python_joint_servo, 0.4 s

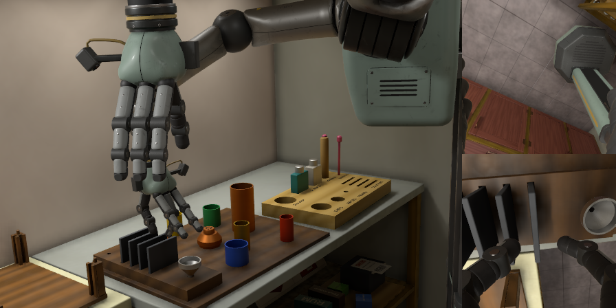R joints 86 12 -111 75 -68 6 1, 550 -49 130, -6 3 -100, -89 45 7, 34, tips 0 -27 145, 23 99 133, 0 25 146, -23 99 133. L joints 15 127 -8 129 -73 33 -144, 334 451 432, 0 0 -100, 0 -100 0, 126, tips 0 76 145, 23 -74 147, 0 -74 147, -23 -74 147. Torso joints 922. Base. Camera 70 1122 599, 25 -94 -24, -97 -24 -5
right.servo_j([1.508, 0.201, -1.934, 1.310, -1.192, 0.103, 0.021])
right.gripper.move(0.034)
right.move_thumb(0.000, -0.027, 0.145)
right.move_index(0.023, 0.099, 0.133)
right.move_middle(0.000, 0.025, 0.146)
right.move_ring(-0.023, 0.099, 0.133)
left.servo_j([0.264, 2.220, -0.140, 2.249, -1.267, 0.581, -2.506])
left.gripper.move(0.126)
left.move_thumb(0.000, 0.076, 0.145)
left.move_index(0.023, -0.074, 0.147)
left.move_middle(0.000, -0.074, 0.147)
left.move_ring(-0.023, -0.074, 0.147)
torso.move(0.922)
base.move(0.000, 0.000, 0.000)

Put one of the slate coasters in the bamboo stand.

right.servo_j([1.509, 0.205, -1.935, 1.311, -1.192, 0.103, 0.018])
right.move_index(0.023, 0.102, 0.129)
right.move_ring(-0.023, 0.102, 0.129)
